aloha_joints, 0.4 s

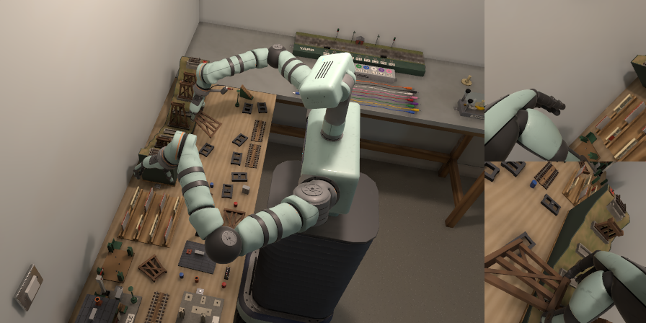R joints 60 69 -56 95 108 -76 -14, 517 -288 124, 7 -32 -95, 38 89 -27, 32, tips 13 8 104, 13 68 105, 5 37 53. L joints 88 69 -57 108 103 -101 90, 522 203 326, 0 0 -100, -100 0 0, 81, tips 13 10 103, 18 -89 104, 3 -90 105. Torso joints 295. Base. Camera 188 978 1394, 6 -64 -76, -98 -18 7
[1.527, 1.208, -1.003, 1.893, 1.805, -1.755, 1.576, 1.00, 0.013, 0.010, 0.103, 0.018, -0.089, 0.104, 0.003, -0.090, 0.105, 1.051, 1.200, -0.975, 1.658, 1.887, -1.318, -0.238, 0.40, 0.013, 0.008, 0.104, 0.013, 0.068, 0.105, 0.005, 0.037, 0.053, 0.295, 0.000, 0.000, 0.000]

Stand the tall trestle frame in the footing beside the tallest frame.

[1.527, 1.208, -1.003, 1.893, 1.805, -1.755, 1.577, 1.00, 0.013, 0.010, 0.103, 0.018, -0.089, 0.104, 0.003, -0.090, 0.105, 1.212, 1.176, -1.075, 1.826, 1.517, -1.461, 0.312, 0.21, 0.015, 0.037, 0.098, 0.016, 0.040, 0.098, 0.005, 0.037, 0.052, 0.295, 0.000, 0.000, 0.000]
